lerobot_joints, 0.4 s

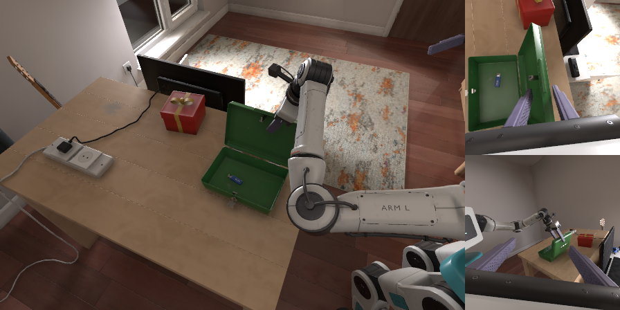R joints 32 31 -6 104 -63 81 -32, 441 -90 375, -1 100 -7, 96 -1 -29, 128. L joints 51 57 -39 101 -124 91 74, 560 377 189, 42 8 -90, 66 -71 25, 48. Torso joints 358. Camera 39 701 766, 60 -21 -77, -36 -93 -3
{"right_j1.pos": 32.2, "right_j2.pos": 31.5, "right_j3.pos": -6.1, "right_j4.pos": 103.6, "right_j5.pos": -62.8, "right_j6.pos": 80.9, "right_j7.pos": -32.0, "right_grip.pos": 100, "left_j1.pos": 51.2, "left_j2.pos": 56.5, "left_j3.pos": -38.8, "left_j4.pos": 101.3, "left_j5.pos": -124.4, "left_j6.pos": 90.7, "left_j7.pos": 74.4, "left_grip.pos": 37, "t1.pos": 358.1}

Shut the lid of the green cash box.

{"right_j1.pos": 32.2, "right_j2.pos": 31.5, "right_j3.pos": -6.1, "right_j4.pos": 103.5, "right_j5.pos": -62.8, "right_j6.pos": 80.9, "right_j7.pos": -32.1, "right_grip.pos": 100, "left_j1.pos": 27.0, "left_j2.pos": 81.7, "left_j3.pos": -24.2, "left_j4.pos": 108.1, "left_j5.pos": -101.5, "left_j6.pos": 61.1, "left_j7.pos": 70.0, "left_grip.pos": 34, "t1.pos": 358.1}
